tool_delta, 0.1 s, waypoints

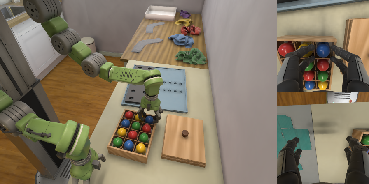R -167 636 246, 0 100 0, 23 0 97, 126, tips 18 -72 147, 18 72 147, -18 72 147, -18 -72 147. L 59 701 571, -1 100 0, 96 1 -29, 43, tips 18 30 147, 18 -29 147, -18 -30 147, -18 30 146. Base. Camera 784, 0 67 74, 100 0 0

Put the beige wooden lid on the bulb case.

R500501500500500500481t500511500i500488500m500488500r500512500 L500500485500500501501t500500500i500500500m500500500r500499500 B500500500
